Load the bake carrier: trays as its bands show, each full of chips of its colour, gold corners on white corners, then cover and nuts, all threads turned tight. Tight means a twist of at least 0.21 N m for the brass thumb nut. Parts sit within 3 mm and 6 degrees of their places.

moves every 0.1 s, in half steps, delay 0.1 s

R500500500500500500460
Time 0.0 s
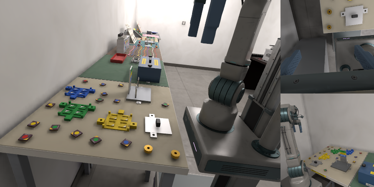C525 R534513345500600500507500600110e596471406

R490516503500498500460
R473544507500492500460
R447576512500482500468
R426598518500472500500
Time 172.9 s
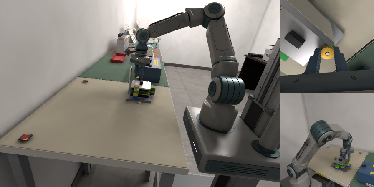C525 R505585471500600500431500573026e589497472

R500500500500556500490e490474470
R500500500500584500500
R498500501500602500500
R500500500500610500500
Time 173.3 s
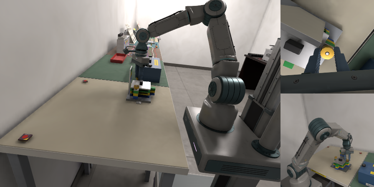C525 R505585471500600500466500594027e587491465

R500500500500610500500
R500500500500608500490
R500500500499606498490
R500500500499596498490e479480462
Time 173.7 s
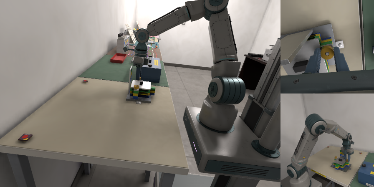C525 R505585471499600500539500592027e583486457

R500500500500578500506
R500500500500548500500
hold
hold
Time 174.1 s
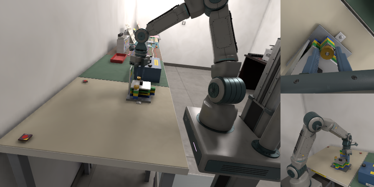C525 R505585471500600500576501565033e581484453

hold
hold
R499484498
R500472494500494500506
R507468481500464500500
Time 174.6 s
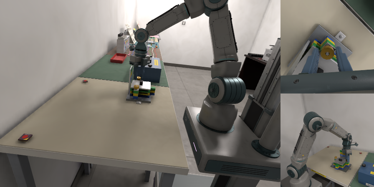C525 R505583471500600500576500566033e582483452

R517474471500428500500
R521480463500402500500e533492493
R518486458500392500500e531498500
R511490456500388500500e526504514
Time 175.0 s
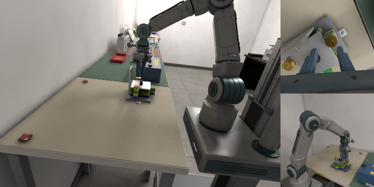C525 R508578465500600500534500594039e588482451

R506494455500386500500e524512527
R503496456500386500500e520518536
R500498454498386501500e514526544
R498500455498386501500e508532552
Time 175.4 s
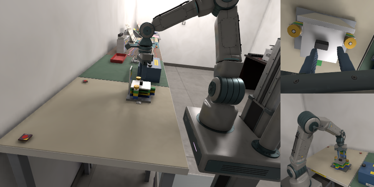C525 R510577456500600501458499591039e592485457

R494502454498386501500
R489504453501388502500
R486508456501388502500
R483510459500388500500
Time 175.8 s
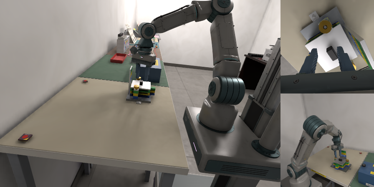C525 R508577447499600500406499534039e590493468

R479514462500390500500
R477516467500410500500
R479516475500434500500
R486510485500464500500
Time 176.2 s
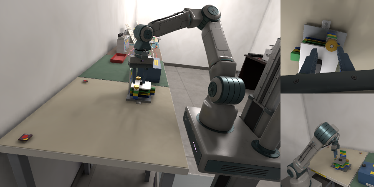C525 R505580440499600500404500472039e584501476

R494504493498486501500
hold
hold
hold
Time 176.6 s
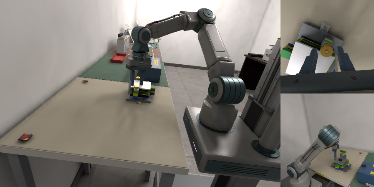C525 R503581438500600499410499456039e581503477

R501504504
R500508506502502499500
R499512504
R500514500
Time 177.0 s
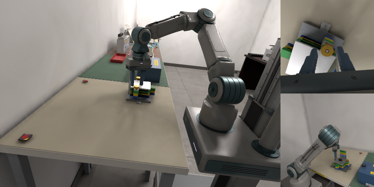C525 R503582439500600500410500457039e581503478

R502514499
R500510500500500500478
R500506500
hold
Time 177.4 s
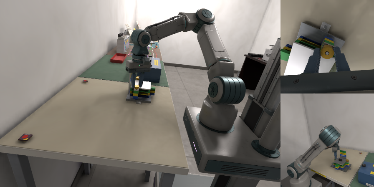C525 R503584439500600500410500457027e580504478

hold
R500502500500506500500
R500502500500532500500
R500502500500564500500
R500502500500594500500e504458460
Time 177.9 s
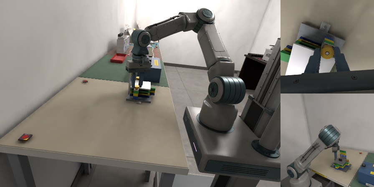C525 R503584439500600500407500464027e580503477

R500502500500614500500
R500502500500624500500
R500502500500626500500
R500502500501626498500
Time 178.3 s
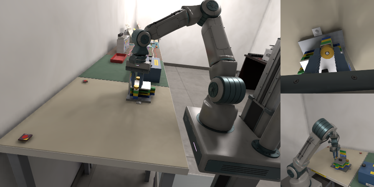C525 R503584439499600500407500536027e581493467

R500502500501626498500
R501502502501626498500
R501502502500626500500
R501502502500626500500
